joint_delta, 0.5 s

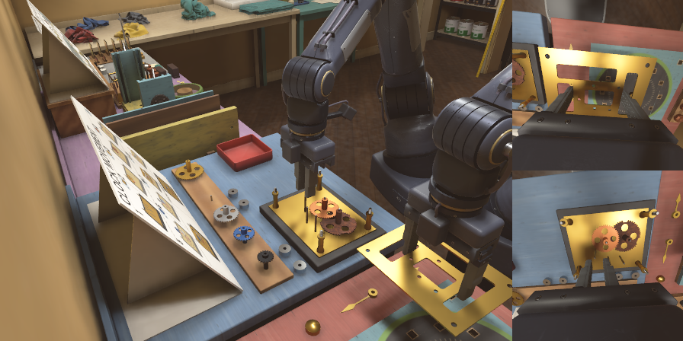R joints -41 34 -24 92 -6 64 22, 464 -75 91, 0 0 -100, -1 100 0, 20. L joints -44 22 -45 101 -5 63 4, 431 209 104, 0 0 -100, -1 100 0, 88. Torso joints 453. Base. Camera 835 442 553, -38 -74 -55, -87 48 -5

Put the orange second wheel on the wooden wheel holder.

R456479506561495475549500 L499499500499500501500490 B500500500
